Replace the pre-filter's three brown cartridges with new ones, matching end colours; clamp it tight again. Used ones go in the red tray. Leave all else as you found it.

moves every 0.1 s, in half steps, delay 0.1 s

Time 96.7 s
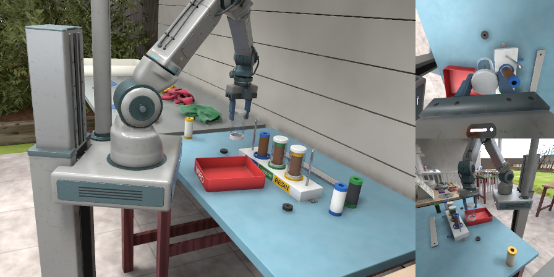C520 R533603573500600500589500545053e510490508

R478594503
R490572500
R497548500500502500500
R500530500
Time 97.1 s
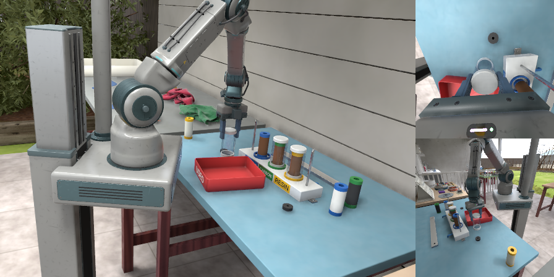C520 R529620573500600500589500545053e514497516

R500520500
R500510500
hold
hold
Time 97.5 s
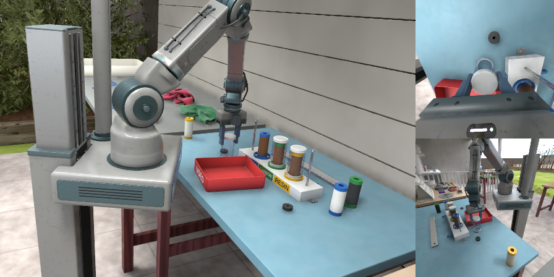C520 R529623573500600500590500544053e514498517

R500500500
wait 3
R500500500500500500517
hold
hold
